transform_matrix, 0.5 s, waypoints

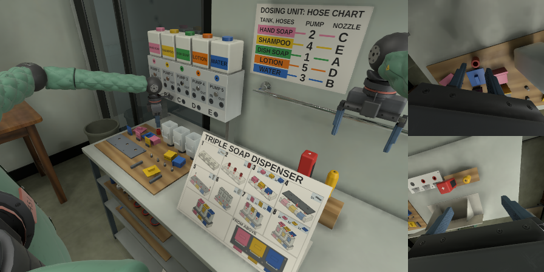R 813 -403 351, 0 0 -100, 0 -100 0, 110. L 800 481 78, 0 0 -100, -50 -86 0, 43. Base. Camera 163 -458 669, 62 58 -52, 68 -73 0
right matrix: 1.000 -0.001 -0.002 0.813 -0.001 -1.000 -0.002 -0.403 -0.002 0.002 -1.000 0.351; gripper: 0.110
left matrix: 0.864 -0.503 0.001 0.800 -0.503 -0.864 0.003 0.481 -0.001 -0.003 -1.000 0.078; gripper: 0.043
base: 0.000 0.000 0.000

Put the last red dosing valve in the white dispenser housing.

right matrix: 1.000 0.000 -0.004 0.813 -0.001 -1.000 -0.003 -0.403 -0.004 0.003 -1.000 0.351
left matrix: 0.864 -0.503 -0.003 0.799 -0.503 -0.864 0.003 0.483 -0.004 -0.001 -1.000 0.045
